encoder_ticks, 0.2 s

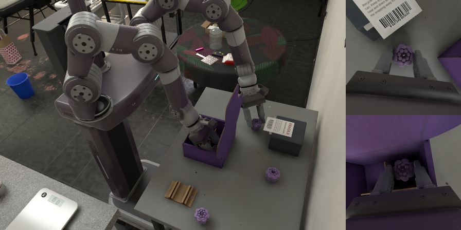R joints -34 21 77 74 -139 29 -9, 429 -27 44, 59 1 -81, 1 -100 -1, 46. L joints 10 45 45 72 -85 -29 -147, 529 166 40, 39 -42 -82, -73 -68 0, 46. Torso joints 819. Base. Camera 632 -629 868, -37 60 -70, 89 44 -10
1664,2282,2919,2891,465,2378,1949,46,2165,2556,2564,2866,1077,1721,372,46,819,0,0,2048

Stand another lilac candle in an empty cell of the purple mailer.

1666,2289,2917,2886,463,2372,1949,43,2167,2551,2563,2870,1073,1721,374,44,818,0,0,2048
